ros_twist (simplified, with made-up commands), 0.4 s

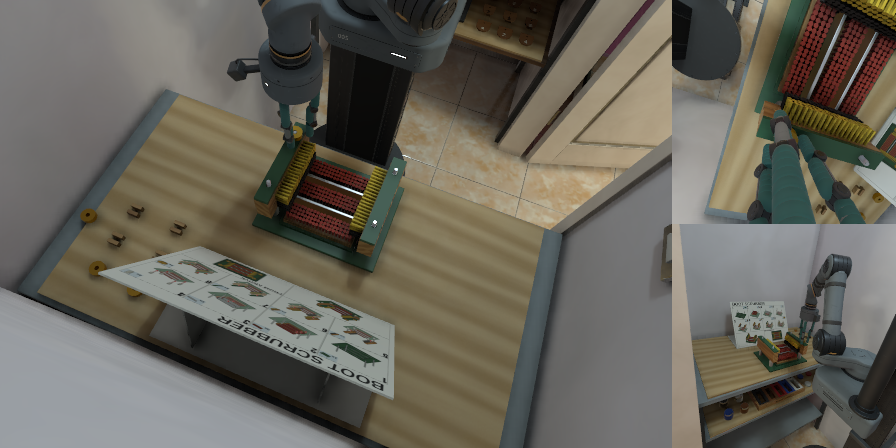R 433 -18 147, 0 0 -100, 45 89 0, 41. Base. Camera 887 208 838, -40 -11 -91, -37 93 5

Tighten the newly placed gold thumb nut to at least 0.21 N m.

twist: {linear: {x: 0.000, y: 0.000, z: 0.027}, angular: {x: 0.00, y: 0.00, z: 0.00}}
gripper: {position: 0.041}
cmd_vel: {linear: {x: 0.000, y: 0.000}, angular: {z: 0.000}}
